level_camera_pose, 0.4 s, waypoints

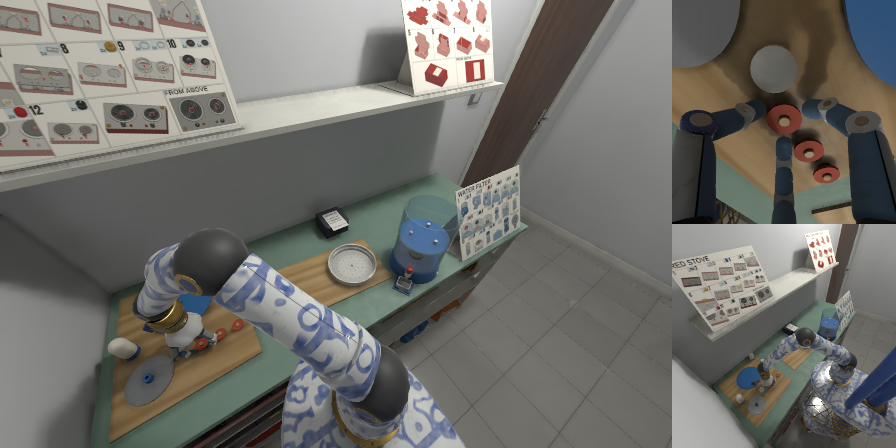R -414 732 246, 0 100 0, 50 0 87, 41, tips 0 -29 146, 25 14 147, -25 14 146. Base. Camera 1622, 0 69 73, 100 0 0
R397683311500600500550500587041t500500500i500500500m500500500 B500500500

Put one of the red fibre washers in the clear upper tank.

R397683311500600500550500587013t500514500i491495500m512493500
